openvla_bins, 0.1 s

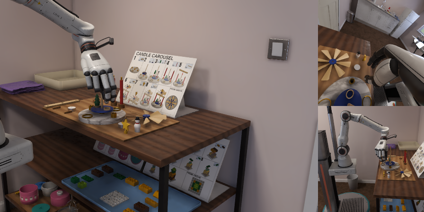R -212 -38 1334, 10 95 31, 44 24 -87, 40, tips 21 36 177, 34 97 178, 9 97 178, -14 57 94, -30 55 85. Base. Camera 456, 3 -96 -27

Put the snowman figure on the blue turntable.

142 133 121 129 115 123 74 128 128 128 128 128 128 128 128 128 128 128 128 128 128 128 128 128 128
